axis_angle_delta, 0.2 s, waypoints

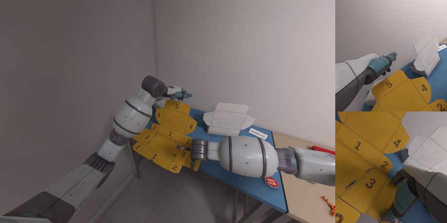R 632 -29 902, 1 0 -100, 98 -19 1, 96, tips 21 -2 153, 30 116 154, 6 114 154. L 780 129 1184, 31 -12 -94, -88 34 -34, 0, tips 83 -118 98, 33 -101 130, 7 -106 138. Base. Head 15 33. Camera 142 22 1547, 81 22 -54, 26 -97 0

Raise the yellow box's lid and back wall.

right position: -0.3 0.0 0.4; rotation: -0.74 -0.65 -0.19 0.2; gripper: 9.5; thumb: 0.1 0.3 0.0; index: 0.0 -0.1 0.0; middle: 0.0 0.2 0.0
left position: -4.5 2.4 2.3; rotation: 0.31 0.94 -0.16 0.9; index: 0.0 0.0 0.0; middle: 0.0 0.1 -0.1
base: 0.0 0.0 0.0
